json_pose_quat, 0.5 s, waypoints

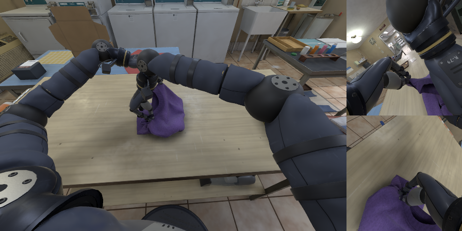R 422 223 914, 14 -32 -94, -37 86 -35, 0, tips 15 37 125, 22 49 125, 8 48 126, -10 40 59, -21 39 54. L 554 223 1005, 19 -46 -87, -34 80 -50, 0, tips 14 -41 125, 26 -47 125, 5 -51 125, -10 -43 56, -22 -42 51. Base. Head 18 48. Camera 125 25 1307, 64 21 -74, 31 -95 0
{"right": {"position": [0.422, 0.223, 0.914], "rotation": [0.035, -0.197, 0.964, -0.172], "gripper": 0.000, "thumb": [0.015, 0.037, 0.125], "index": [0.022, 0.049, 0.125], "middle": [0.008, 0.048, 0.126], "ring": [-0.010, 0.040, 0.059], "little": [-0.021, 0.039, 0.054]}, "left": {"position": [0.554, 0.223, 1.005], "rotation": [0.050, -0.193, 0.947, -0.253], "gripper": 0.000, "thumb": [0.014, -0.041, 0.125], "index": [0.026, -0.047, 0.125], "middle": [0.005, -0.051, 0.125], "ring": [-0.010, -0.043, 0.056], "little": [-0.022, -0.042, 0.051]}, "base": [0.000, 0.000, 0.000], "head": [0.316, 0.837]}

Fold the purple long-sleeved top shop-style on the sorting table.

{"right": {"position": [0.421, 0.217, 0.931], "rotation": [0.032, -0.198, 0.969, -0.142], "thumb": [0.017, 0.063, 0.115], "index": [0.020, 0.037, 0.120], "middle": [0.004, 0.036, 0.119], "ring": [-0.010, 0.041, 0.056], "little": [-0.021, 0.040, 0.052]}, "left": {"position": [0.555, 0.222, 1.006], "rotation": [0.047, -0.194, 0.952, -0.234], "thumb": [0.018, -0.065, 0.114], "index": [0.020, -0.037, 0.120], "middle": [0.005, -0.041, 0.120], "little": [-0.021, -0.041, 0.051]}, "head": [0.314, 0.837]}
